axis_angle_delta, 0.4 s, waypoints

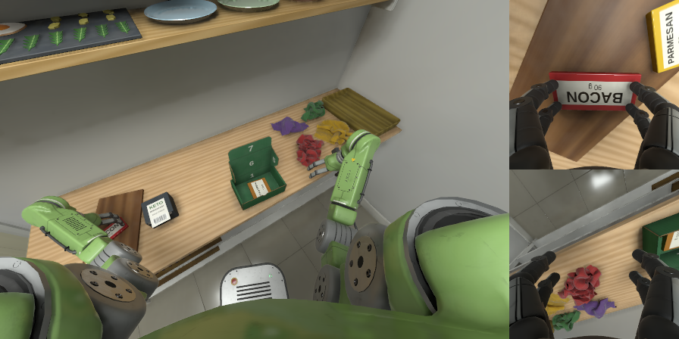R 488 -376 1017, 24 8 -97, 0 100 9, 110, tips 18 -63 147, 18 63 147, -18 63 147, -18 -63 147. L 377 603 900, 0 -1 -100, -68 73 0, 102, tips 19 59 146, 18 -59 146, -18 -59 146, -18 58 146. Base. Camera 104 -8 1661, 56 -7 -83, -13 -99 0

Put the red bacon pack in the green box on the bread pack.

right position: -0.1 -0.1 0.0; rotation: 1.00 -0.09 -0.02 0.1; gripper: 10.9; index: 0.0 -0.1 0.0; middle: 0.0 0.0 0.0; ring: 0.0 0.1 0.0
left position: -0.1 -0.1 -1.7; rotation: 0.18 -0.76 -0.63 0.3; gripper: 8.6; thumb: 0.0 -0.6 0.1; index: 0.0 1.4 0.1; middle: 0.0 1.3 0.1; ring: 0.0 -1.5 0.1
base: 0.0 0.0 0.0
